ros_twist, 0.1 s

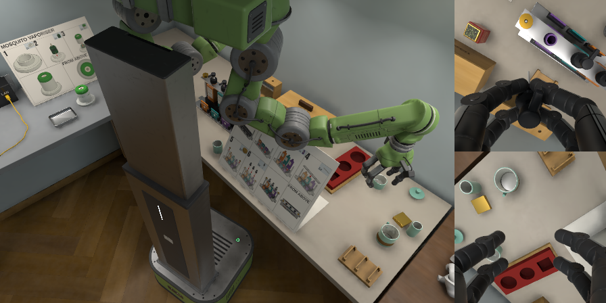R 228 -579 236, 0 0 -100, -65 76 0, 56, tips 18 -36 146, 18 36 147, -18 36 147, -18 -36 146. L 474 48 270, 2 0 -100, -30 95 -1, 1, tips 19 7 146, 18 -10 146, -18 -14 146, -18 11 147. Base. Camera -528 -538 1039, 54 38 -75, 57 -82 -1

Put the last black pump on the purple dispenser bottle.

right_twist: {linear: {x: 0.000, y: 0.000, z: 0.000}, angular: {x: 0.00, y: 0.00, z: 0.00}}
right_gripper: {position: 0.057}
right_thumb: {thumb_x: 0.000, thumb_y: 0.000, thumb_z: 0.000}
right_index: {index_x: 0.000, index_y: 0.000, index_z: 0.000}
right_middle: {middle_x: 0.000, middle_y: 0.000, middle_z: 0.000}
right_ring: {ring_x: 0.000, ring_y: 0.000, ring_z: 0.000}
left_twist: {linear: {x: -0.199, y: 0.044, z: 0.030}, angular: {x: -0.03, y: 0.02, z: -0.79}}
left_gripper: {position: 0.000}
left_thumb: {thumb_x: 0.000, thumb_y: 0.000, thumb_z: 0.000}
left_index: {index_x: 0.000, index_y: 0.000, index_z: 0.000}
left_middle: {middle_x: 0.000, middle_y: 0.000, middle_z: 0.000}
left_ring: {ring_x: 0.000, ring_y: 0.000, ring_z: 0.000}
cmd_vel: {linear: {x: 0.000, y: 0.000}, angular: {z: 0.00}}
